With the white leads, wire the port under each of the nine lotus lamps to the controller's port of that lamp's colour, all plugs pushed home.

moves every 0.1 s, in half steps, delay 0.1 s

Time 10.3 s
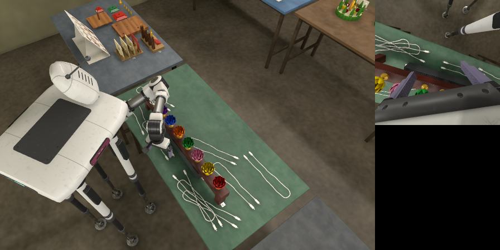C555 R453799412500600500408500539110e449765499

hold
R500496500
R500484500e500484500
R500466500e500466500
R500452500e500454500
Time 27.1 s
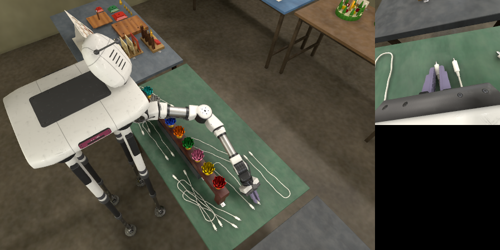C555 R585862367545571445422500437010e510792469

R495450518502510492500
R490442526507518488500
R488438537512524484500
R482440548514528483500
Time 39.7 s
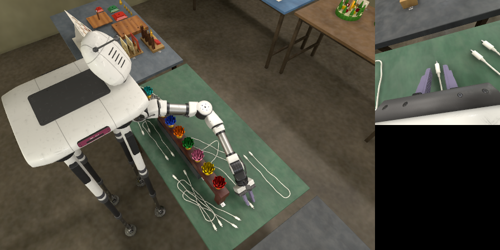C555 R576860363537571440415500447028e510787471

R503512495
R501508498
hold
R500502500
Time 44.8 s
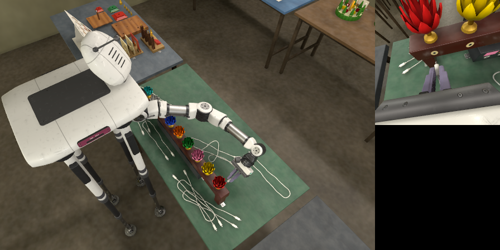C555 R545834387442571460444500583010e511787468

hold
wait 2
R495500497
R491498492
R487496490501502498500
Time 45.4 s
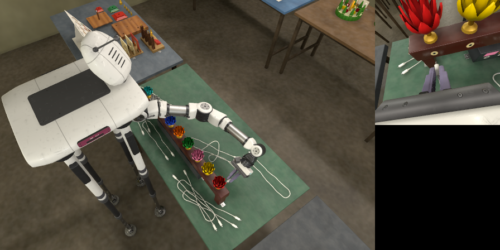C555 R544834387442571460444500583010e511787469

R487496490
R488498493
R488498493
R489498491
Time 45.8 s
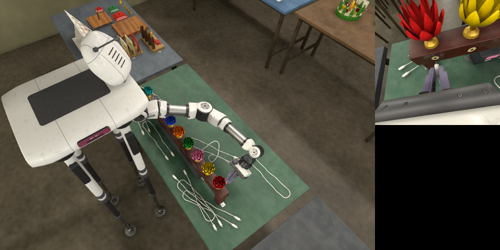C555 R541833385442572461444500583010e510787470

R489500491
R489500491
R488500493
R487500490
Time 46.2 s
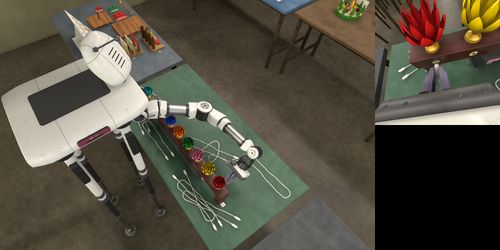C555 R539833383442572461444500583010e510787470

R484500488
R480500486499502502500
R478500486
R477500485
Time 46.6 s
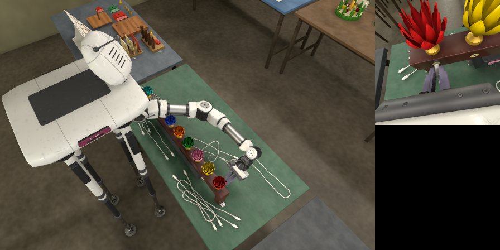C555 R538833382443572461444500583010e510787471

R475500484
R473500483
R475500484
R481500489
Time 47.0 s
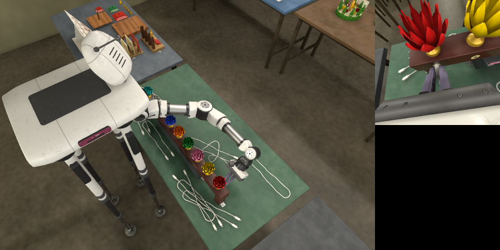C555 R538833382444573461443500582010e510787471

R488500493
R495500497
R500500500
R502500501
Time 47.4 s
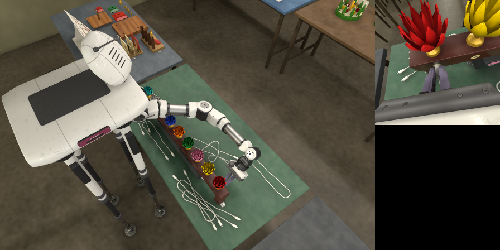C555 R537833382443572462444500583010e510787470

R502500501
hold
hold
R503500502500500500518
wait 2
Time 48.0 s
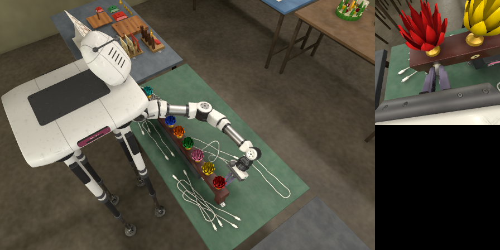C555 R538833382441571461445500583010e510788470

hold
hold
hold
R502494501
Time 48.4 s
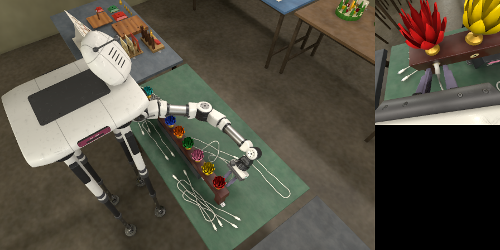C555 R538833382442571461445500583028e510788470

R506486506
R511478509500492500500e501482514
R514472512501484498500
R515470513503476499500
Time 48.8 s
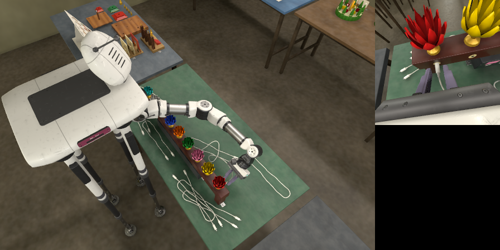C555 R540829384444572458440500580028e511785473

R513474514507470499500
R513476514510466499500
R514474517510464499500
R516470520510464499500
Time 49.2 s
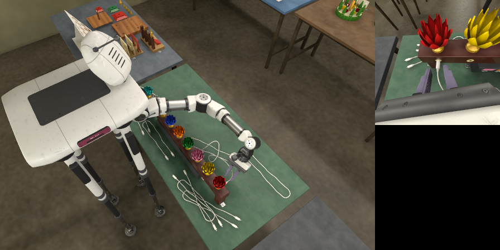C555 R543824387454575452425496566028e510782480

R518466526510464499500
R519462531508464498500
R518462538506464497500
R517464544506464497500
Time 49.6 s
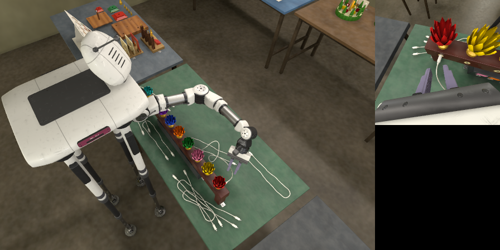C555 R546816393470579446410494542028e507776491

R514470545506462497500
R511478545508462498500
R509486544508464498500
R508492543506464497500
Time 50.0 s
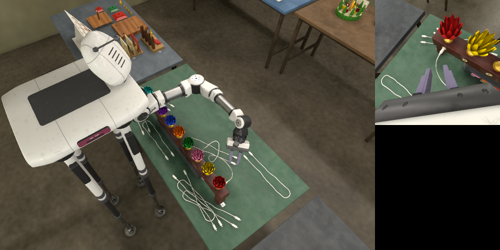C555 R549810403487582445401494515028e502768504

R505498544506464497500
R506504547506464497500
R505508549506464497500
R503514548505462498500
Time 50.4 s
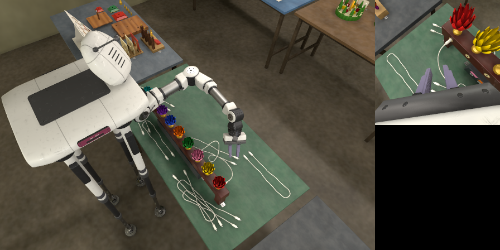C555 R550810412504585447401497488028e495761514

R503518548505462498500
R503522548505462496500
R504526546503464495500
R502532545500464496500
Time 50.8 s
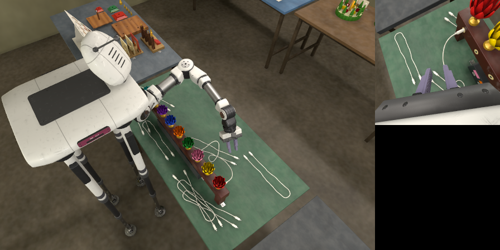C555 R551815423520586454408500460028e488755521

R502536542500462496500e473470519
R501544539500462496500
R502550538498462495500
R504558539499462493500
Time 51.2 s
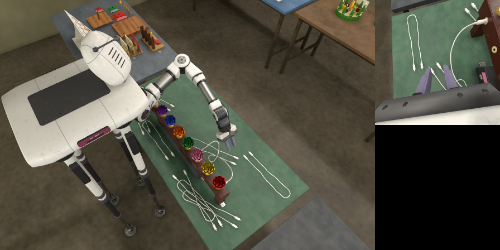C555 R551825433537585463425503434028e481749526

R504564537498464492500
R503566531492466489500
R501562526485470487500
R503558523481474485500
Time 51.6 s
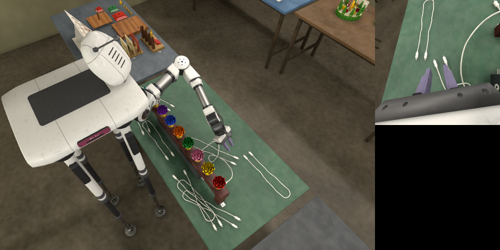C555 R551837439550581469442505419028e480755529

R503554520483480486500
R501550514489488487500
R502540508493494492500
R503530504496496495500
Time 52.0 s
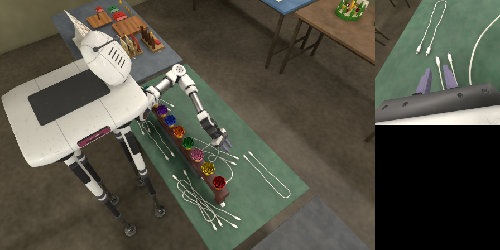C555 R551849443562572467453500412028e472781536

R503520502
R502514501
hold
R500504500
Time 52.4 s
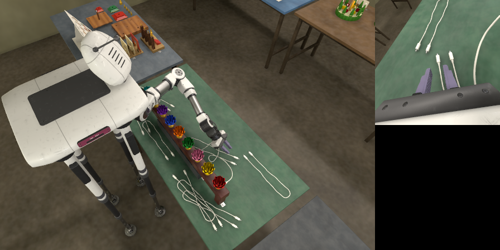C555 R552852443563571467454500411028e471785536

hold
hold
hold
R505502496e507498495
R514506492e515500490
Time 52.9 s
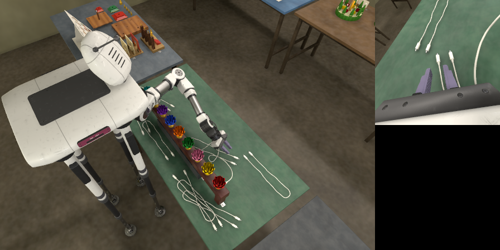C555 R552853443562571467454500411028e471785536

R525516484e521510482
R531524481501502498500e527516476
R530526480
R528526483
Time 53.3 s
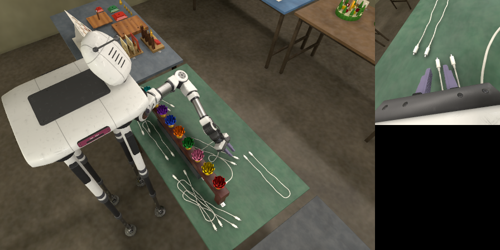C555 R557857439563571467453501412028e476787532

R521524487498500499500
R515524490
R510518494
R506512497
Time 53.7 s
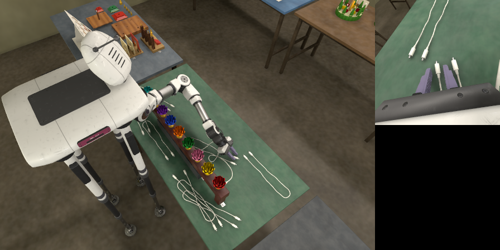C555 R561862437563570467453500412028e479791528

R503508499
hold
hold
R502506501502500501472
hold
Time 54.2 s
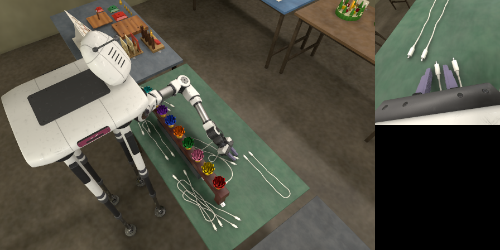C555 R562863437563570466453500412028e479793528

hold
hold
hold
hold
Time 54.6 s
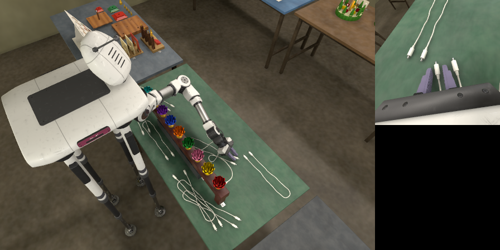C555 R562863436563570466452500412018e480793528

hold
hold
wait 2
R501494503
R501482503501500503500e506472501
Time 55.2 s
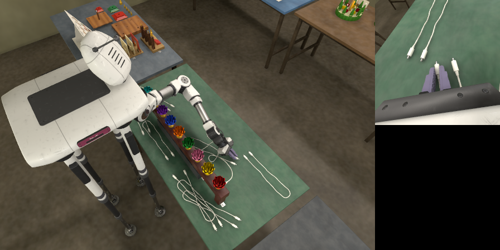C555 R562863436563570467453500412010e480792528

R497464501503504506500e516444500
R490452501509506509500e522416498
R483446506514512515500e524390490
R476446510520520518500e522370485
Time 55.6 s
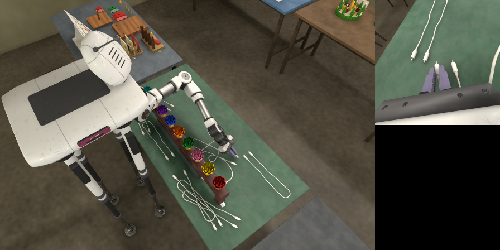C555 R561856437559574467451501413010e482782528

R471446516519526520500
R462448522515530518500
R456452530508534514500
R451456539502536508500
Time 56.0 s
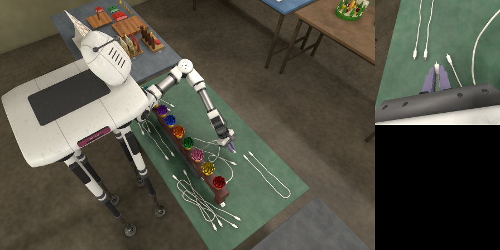C555 R555844440543585469436504423010e484755525

R449462542500538504500
R447468541502540505500
R447474541502540505500
R445478540503538504500
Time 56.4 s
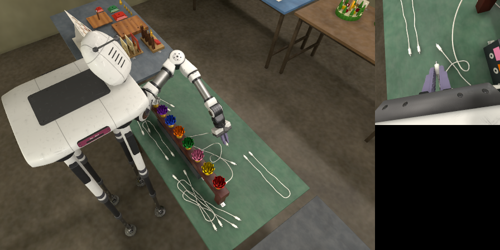C555 R543835450527587459415502447010e469748535

R442482541504538505500
R442486543503540506500
R442492543501540507500
R442494543499538506500
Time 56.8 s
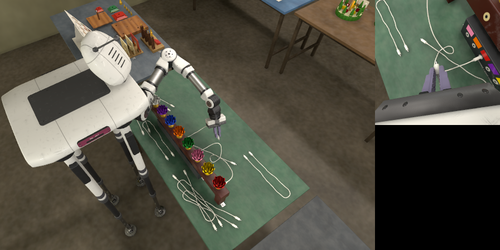C555 R532831457514589456405500470010e460751541

R442496543499538506500
R442498543497538505500
R445500540494538506500
R448504540494538506500
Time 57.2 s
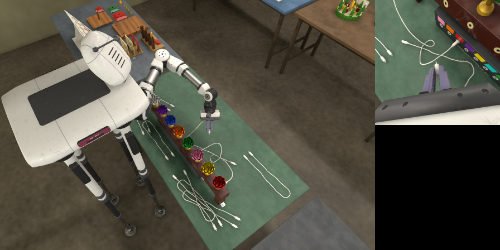C555 R519830466498588453400496498010e450757546

R449508538494538506500
R447512537494538506500
R444518538492538507500
R444526538492538507500
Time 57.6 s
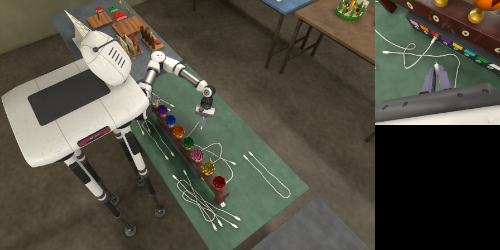C555 R506832475478585451405492529010e442765549

R445534536492536507500
R446540534492536507500
R451540530488536505500
R456538526486536504500
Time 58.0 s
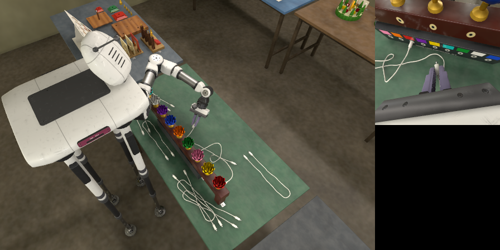C555 R495839482463580453415491552010e440770550

R460536521485534503500e501528498
R464536519485532503500e501526498
R466538515486530504500
R468540512489526503500
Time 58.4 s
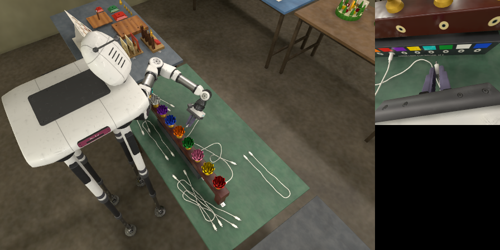C555 R486847487450574455431497572010e438777550

R474538506495520502500
R481532501500512500500
R488524498500506500500
R492516498
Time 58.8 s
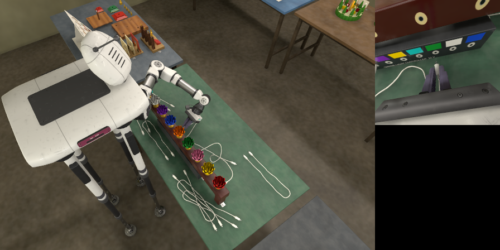C555 R480854488442571460443500582010e439782550

R497508498
R498504499
hold
hold
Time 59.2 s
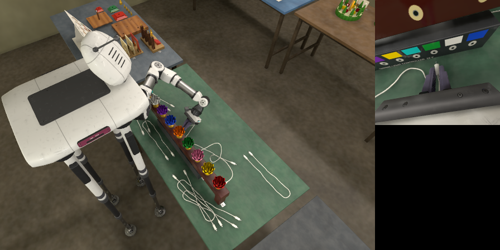C555 R479857488442571460443500582010e439783549

hold
hold
hold
hold
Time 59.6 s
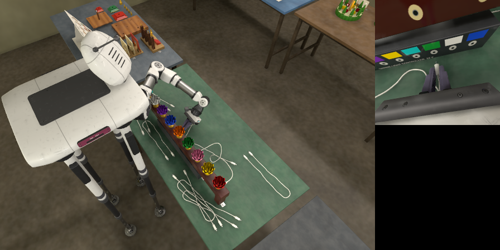C555 R479857488442571460443500582010e439783549

R493498496
R489496491
R487494490
R487494490
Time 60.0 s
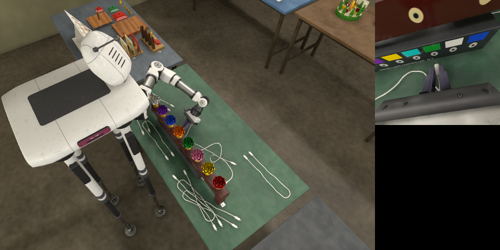C555 R478856486442571460443500582010e438782550

R487496490
R488498493
R488498493
R488500493
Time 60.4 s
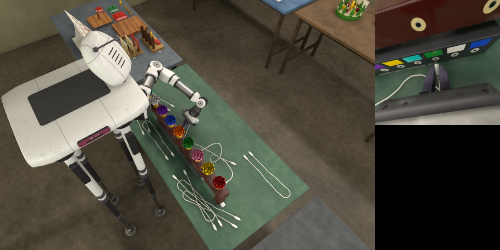C555 R475856485442571460443500582010e436782550

R488500493
R488500493
R485500489
R484500488
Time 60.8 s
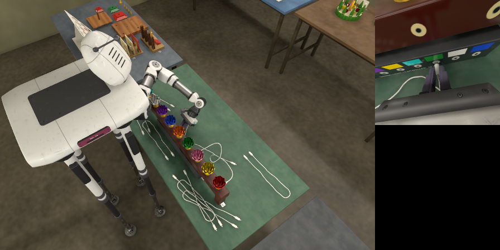C555 R473855484443572460443500582010e435782550

R480500486
R475502484
R471502482
R475500484
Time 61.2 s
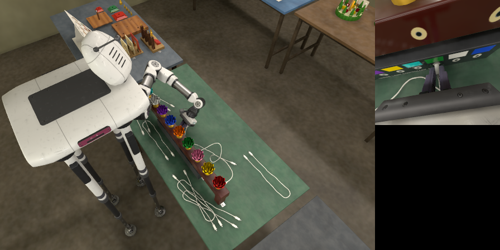C555 R472856483444573460443500582010e433781550

R475500484
R477500485496502507500
R483500490
R491500495
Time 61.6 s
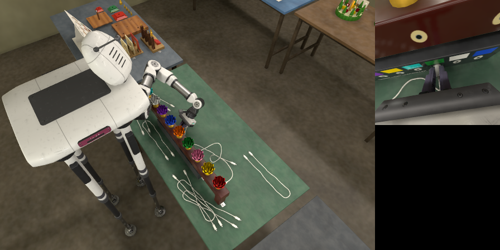C555 R472856482444573461443500582010e433781550

R498500499
R503500502
R506500506
hold
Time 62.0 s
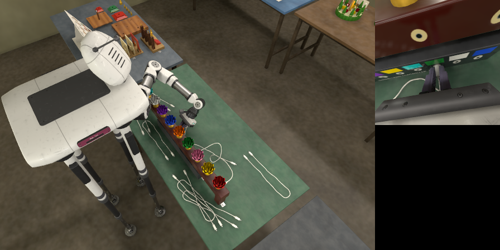C555 R471856482442571460443500582010e435782550

hold
R500500500500500500500
hold
hold
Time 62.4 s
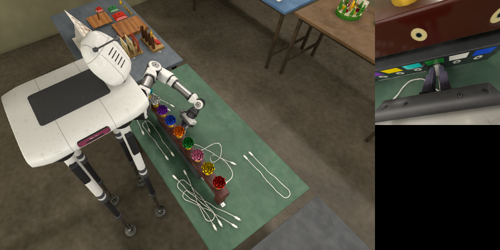C555 R471856482441570459443500582010e435783550

hold
R502500501500500500518
hold
hold
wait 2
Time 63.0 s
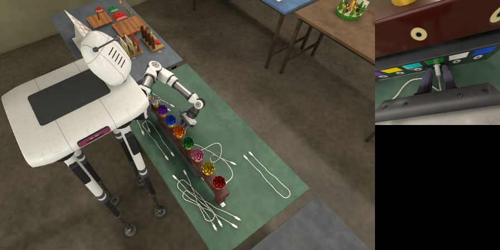C555 R472856482441570459443500582028e435783550

R507494504
R516486512501500498500
R526474515
R532466513
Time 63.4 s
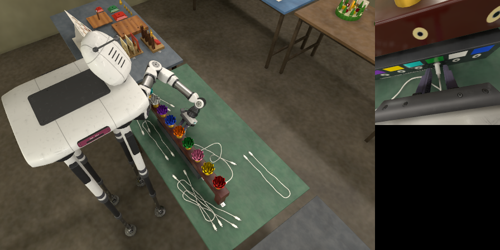C555 R473854483442571460443500582028e435782550

R541456505503492495500
R550446501509484489500
R552448493512478486500
R548456484513472485500
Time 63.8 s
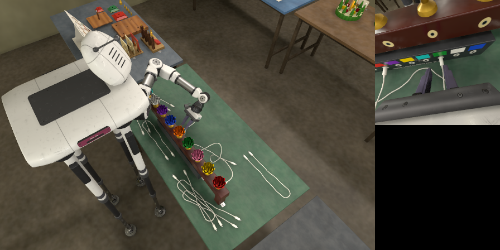C555 R482845485447574459439500579028e437776550

R544464479513470485500
R540470479515468486500
R539474476514466487500
R540478474513466489500
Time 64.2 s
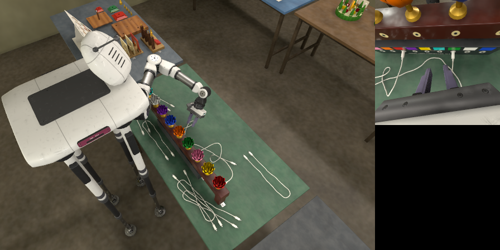C555 R492837481465584458423500564028e437769550

R541482472511466492500
R540484470510464494500
R538484469507464495500
R538486469505464496500
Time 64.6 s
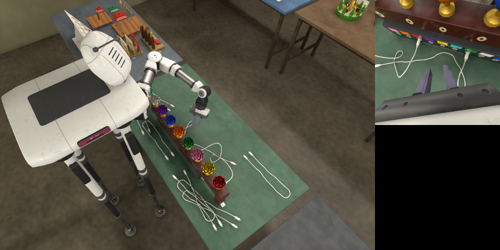C555 R501832476481589459409499542028e440763550

R539490467503462499500
R537492466500462500500
R537494466500462500500e524478490
R537496466500464500500e529474489
